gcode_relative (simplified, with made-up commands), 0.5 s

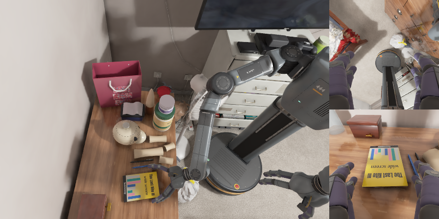R 826 -307 910, 66 -48 -57, -59 -80 0, 151, tips 22 -87 176, 22 87 176, -22 87 176, -22 -87 176. L 555 105 1242, 0 0 -100, 0 -100 0, 151, tips 22 88 176, 22 -88 176, -22 -88 176, -22 88 176. Camera 1039 -210 1996, -45 -30 -84, -70 70 12

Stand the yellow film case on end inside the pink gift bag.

T1 G91 G1 X-0.8 Y-0.7 Z-19.1
